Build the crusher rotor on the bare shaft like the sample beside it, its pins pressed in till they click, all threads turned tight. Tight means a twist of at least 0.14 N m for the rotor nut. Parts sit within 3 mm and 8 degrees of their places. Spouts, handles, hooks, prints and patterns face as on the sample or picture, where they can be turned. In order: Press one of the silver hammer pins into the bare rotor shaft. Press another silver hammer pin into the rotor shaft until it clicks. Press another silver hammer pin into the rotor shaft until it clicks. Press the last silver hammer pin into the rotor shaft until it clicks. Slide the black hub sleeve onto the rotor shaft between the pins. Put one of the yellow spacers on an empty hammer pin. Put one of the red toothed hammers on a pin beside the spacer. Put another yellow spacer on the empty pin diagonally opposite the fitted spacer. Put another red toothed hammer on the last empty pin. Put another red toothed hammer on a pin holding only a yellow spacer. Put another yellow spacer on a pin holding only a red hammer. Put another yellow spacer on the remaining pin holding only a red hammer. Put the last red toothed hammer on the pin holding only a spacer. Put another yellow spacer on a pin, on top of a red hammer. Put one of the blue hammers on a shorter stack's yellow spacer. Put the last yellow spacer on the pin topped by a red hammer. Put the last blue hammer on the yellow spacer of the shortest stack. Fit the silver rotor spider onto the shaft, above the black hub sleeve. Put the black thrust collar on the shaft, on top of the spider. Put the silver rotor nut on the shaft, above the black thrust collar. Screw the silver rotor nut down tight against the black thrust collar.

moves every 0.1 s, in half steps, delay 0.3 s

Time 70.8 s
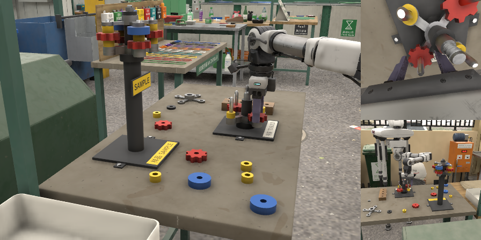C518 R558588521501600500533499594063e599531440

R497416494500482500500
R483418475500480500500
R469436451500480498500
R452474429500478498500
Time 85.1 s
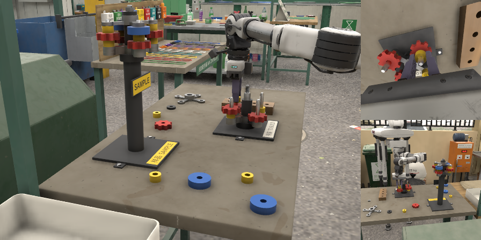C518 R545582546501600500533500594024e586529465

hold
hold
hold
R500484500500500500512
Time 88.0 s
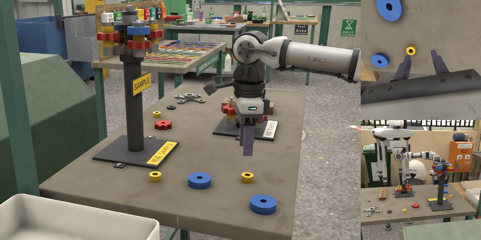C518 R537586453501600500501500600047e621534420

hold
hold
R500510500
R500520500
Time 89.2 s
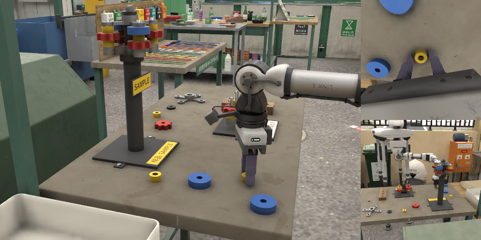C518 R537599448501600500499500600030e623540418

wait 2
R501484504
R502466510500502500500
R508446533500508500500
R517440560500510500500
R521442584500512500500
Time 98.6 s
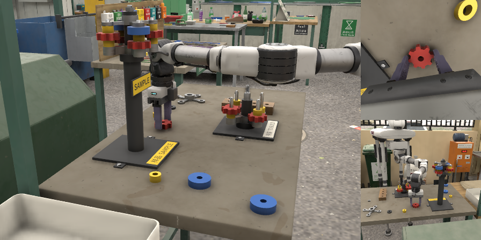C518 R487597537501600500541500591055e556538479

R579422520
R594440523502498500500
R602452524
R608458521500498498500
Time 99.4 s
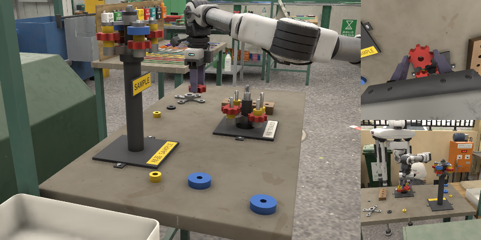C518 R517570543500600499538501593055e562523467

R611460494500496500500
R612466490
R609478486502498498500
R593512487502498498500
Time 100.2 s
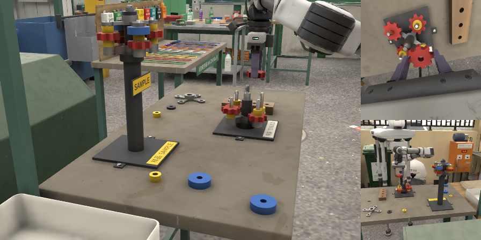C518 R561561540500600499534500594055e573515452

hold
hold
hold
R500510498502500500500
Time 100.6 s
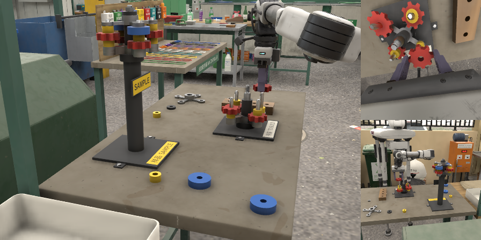C518 R564570539501600499533501594055e573519450

R499522496
R499536496
R500544498
R500546498
R500544500500500500510
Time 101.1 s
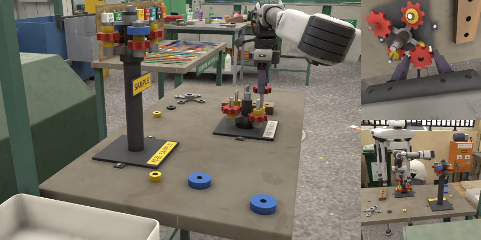C518 R564573539501600500533500594055e574521449

R500530500500500500505
R500514500500500500508
hold
hold
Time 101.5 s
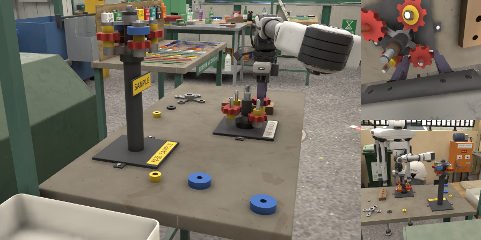C518 R564582539501600500533500594055e573526448

hold
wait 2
R500484500500500500484
R500462500
R500436500
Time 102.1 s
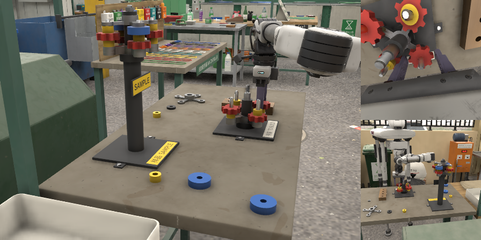C518 R564584539501600500533500594063e573526448

R500416500
R494402501
R485400505
R459426512
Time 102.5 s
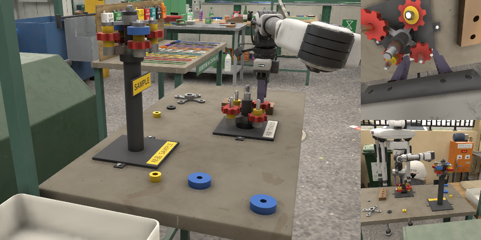C518 R564577539501600500533500594047e573523449

R430458519
R411496525
R403520528
R400534529
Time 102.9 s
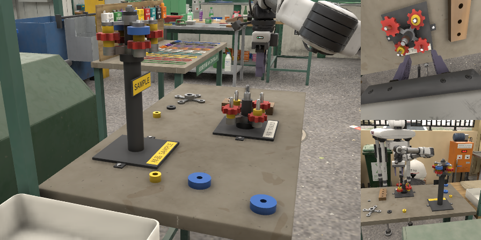C518 R560558540501600500533500594047e574514451

R400540529
R401542526
R401540526
R400540529
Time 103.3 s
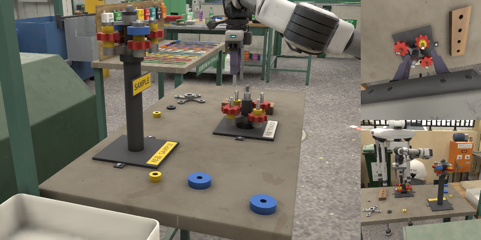C518 R541559546502600500533500594047e567516460

R400540529
R401542528
R401542528
R401542528
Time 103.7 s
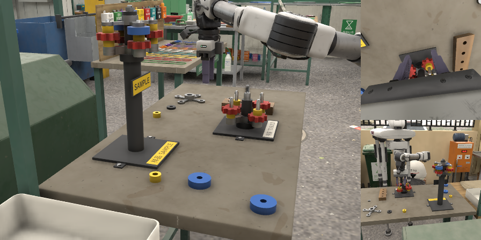C518 R520567551502600500533499594047e561521471

R401544526500500500500
R405548526
R413556524
R438558517
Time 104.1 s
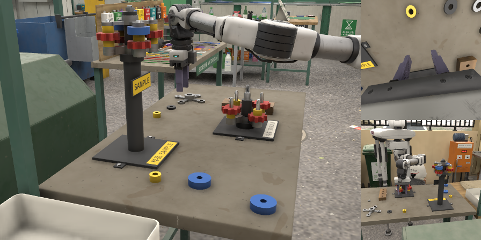C518 R500575557502600500533499594047e556526487

R463554511
R483534505
R492514501498500502500
hold
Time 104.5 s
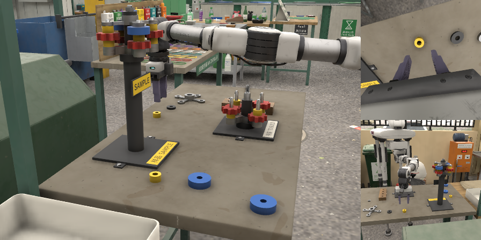C518 R483586562503600500533499594047e553532507

R500500500
hold
hold
R498514500
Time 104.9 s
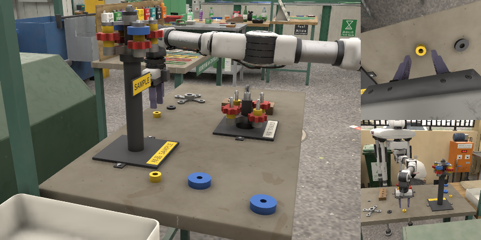C518 R481590563502600500533500594047e554534510

R498530500
R498540500
R500540500500500500471
R500528500
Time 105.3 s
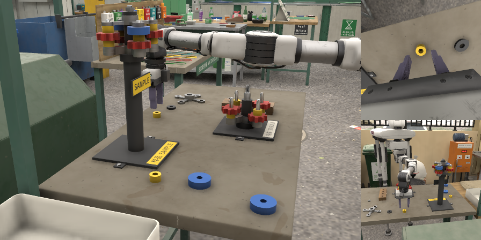C518 R481591563501600500533500594047e553534510

R500514500
R500504500
hold
R500502500500500500490
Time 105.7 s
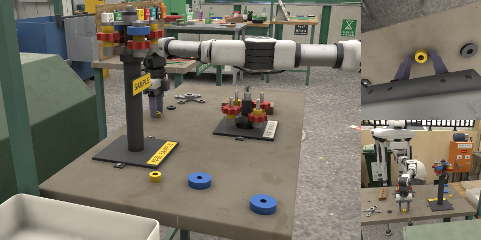C518 R480599563501600500533500594038e553538510

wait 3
R502488500
R508470497
R524448485
R544438472
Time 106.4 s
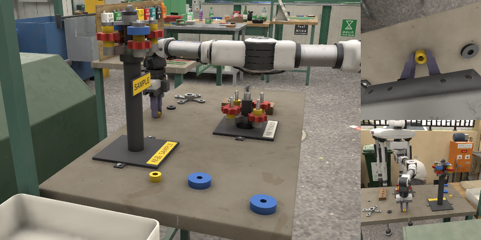C518 R480599563501600500533500594025e553538510

R562442460
R575448454
R582454450
R584456448
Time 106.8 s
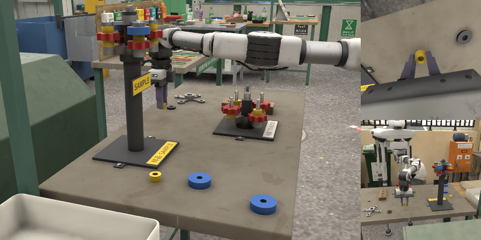C518 R487589559501600500533500594025e553534501

R584458448
R584458448
R584460450
R584458450
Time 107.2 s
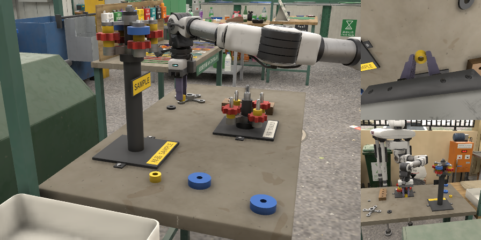C518 R504579548501600500533500594025e557528479

R584460448
R584462448
R582472450
R573486456
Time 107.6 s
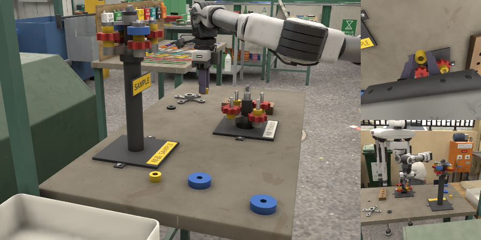C518 R521571538501600500533500594025e565523462

R551508468
R527524483
R511522494
hold
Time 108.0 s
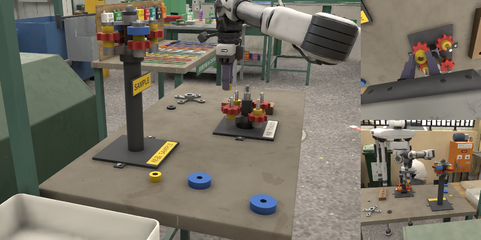C518 R537566528501600500533500594025e574520448

R500500500
hold
R498502500
R498508500
R496516501
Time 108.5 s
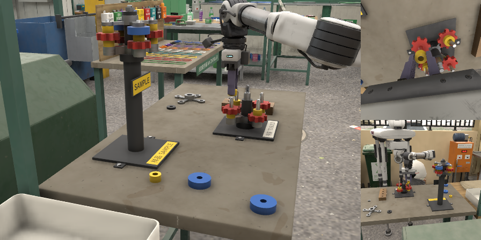C518 R539570527502600500533500594025e577522445

R498524502
R498530502
R500534500500500502500
R500532500500500502510
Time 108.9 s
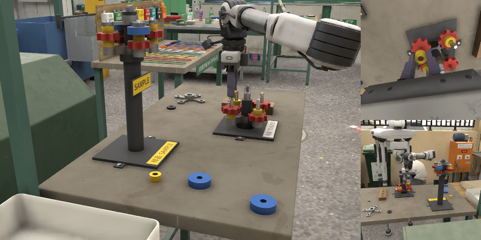C518 R539572527502600500533500594025e576523445

R500522498500500500506
R500510500500500500509
R500504500
hold
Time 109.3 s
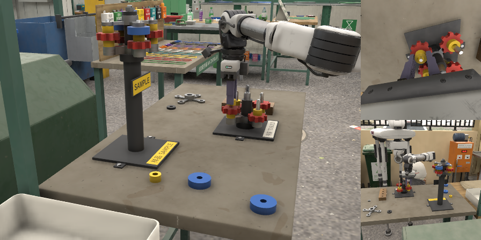C518 R539578527501600500533500594025e576526445

hold
hold
hold
hold
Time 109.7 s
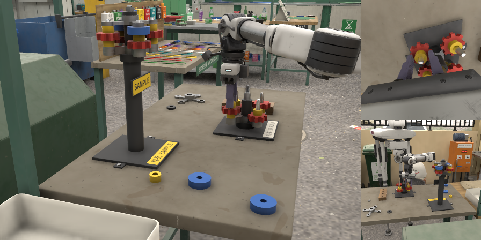C518 R539580527501600500533500594034e576527445

R500482500500500500538
R500460498500498500500
R496436487500494500500
R490426467500492500500
R480444437500490500500
R470476412500490500500
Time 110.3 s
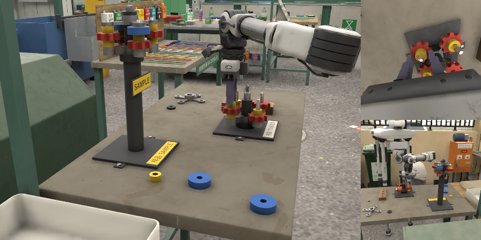C518 R539576527501600500533500594043e576525445

R465508397500488498500
R464524395500488500500
R464532395500490500500
R464532395498490500500
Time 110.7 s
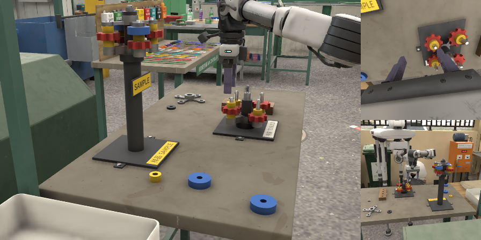C518 R535565515501600500526500596072e582520439

R464534395498488500500
R464532395498488500500
R464532395500490500500
R464532395500490500500
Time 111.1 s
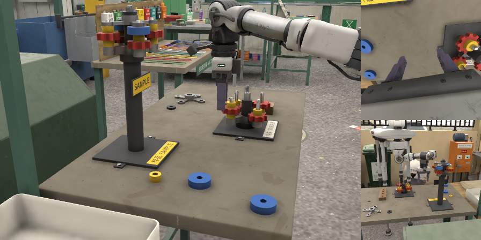C518 R527571493502600500519499598072e591525431

R466534394498488500500
R465534397498488500500
R465538401498488500500
R469544408500490500500
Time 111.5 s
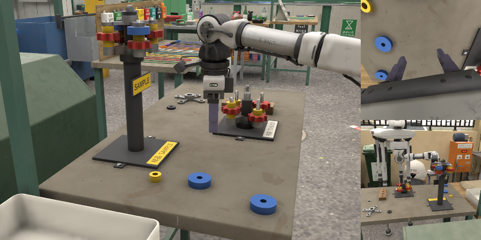C518 R519577471502600500511499599072e597530427

R477552431500492502500
R486552458498492502500
R492532481
hold
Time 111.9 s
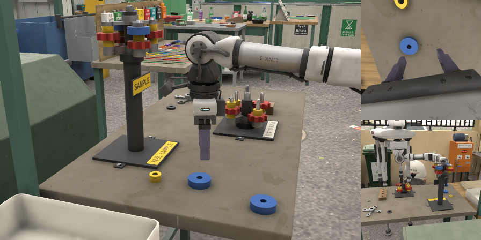C518 R512586450502600500502500600072e598533425

hold
R500500502
hold
hold
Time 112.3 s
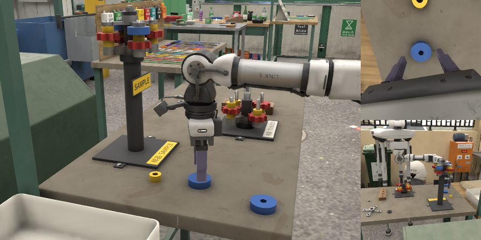C518 R510593445501600500499500600072e598537425

R500510500
R500520498
R498528498
R498528500500500500471
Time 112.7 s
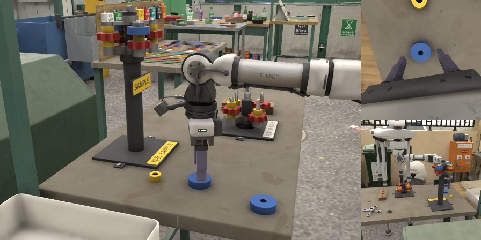C518 R510593445501600500499500600072e598537425

R500522500
R502512500
R500504500
hold
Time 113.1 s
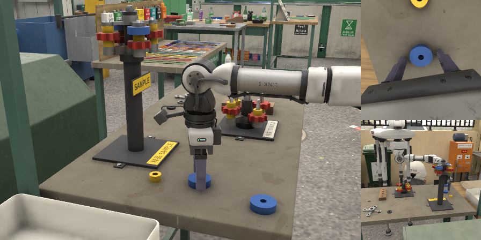C518 R510598445501600500499500600072e598539425

R500500500500500500483
hold
hold
hold
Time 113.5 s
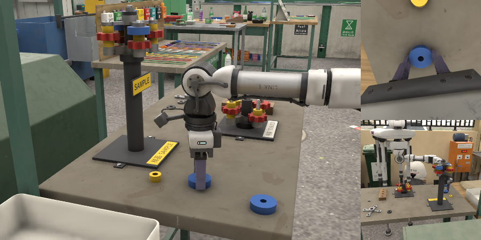C518 R510599445501600500499500600049e598540425

hold
R500500500500500498490
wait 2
R500484502500502500500
R501464506
R500440524500504500500
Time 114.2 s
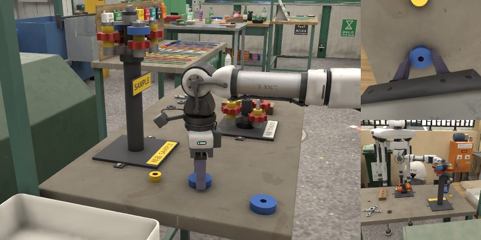C518 R510599445502600500499500600048e598540425

R503428548500508500500
R504436577500510500500e484476511
R505452595500508500500
R505466607500508500500
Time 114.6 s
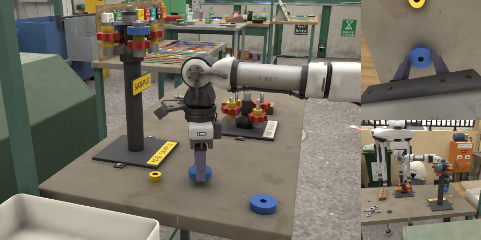C518 R510593447502600500500500600048e598537426

R506472609500510500500
R508474608502510500500
R512474608502508500500
R518474607500508500500
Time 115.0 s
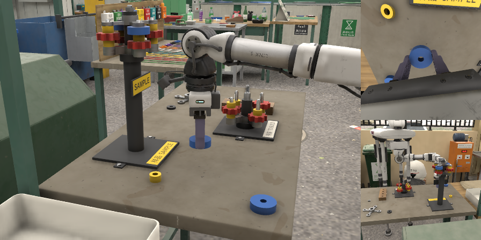C518 R511582465501600499507501600048e593532429

R523476605500510500500
R531474604502510500500
R535474603502510500500
R543474600500510500500
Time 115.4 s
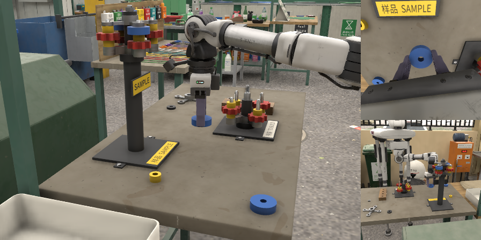C518 R514577487501600499513500599048e586529434

R546474597500508500500
R552474594502508500500
R558474593502510500500
R561476590500510500500
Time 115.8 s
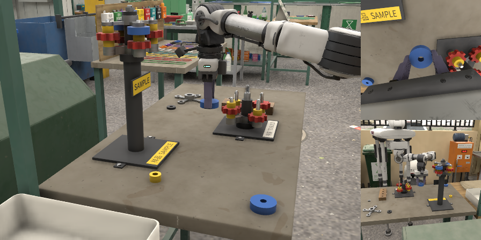C518 R521572509501600499521500598048e580525441

R561478590500508500500
R559486587502508500500
R556500581502508500500
R539518558500508500500
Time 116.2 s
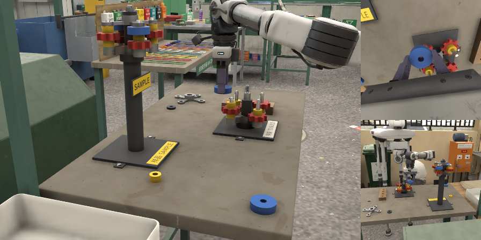C518 R533567528501600499527500596048e574521448

R522530531
R508522511
hold
R500500500
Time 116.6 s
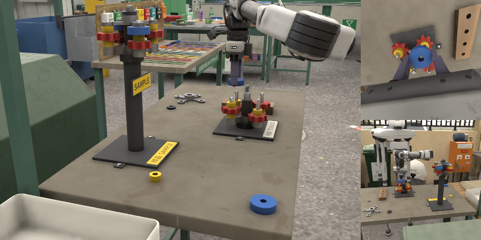C518 R545567544501600499533500595048e568520457

hold
hold
hold
R498506498
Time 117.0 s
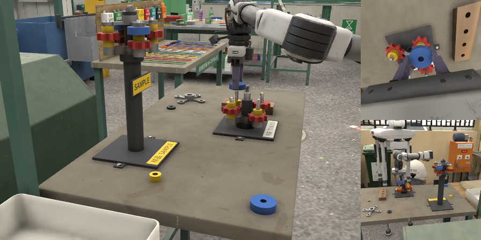C518 R546570546501600500533500594048e567521458

R496516499
R498524500
R500528500
R500532500
R500532500500502500510
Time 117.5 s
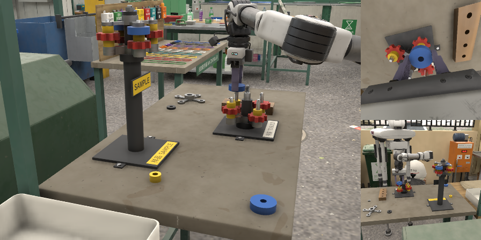C518 R545572545501600500533500594048e567522458

R500522500
R500510500500500500512
hold
hold
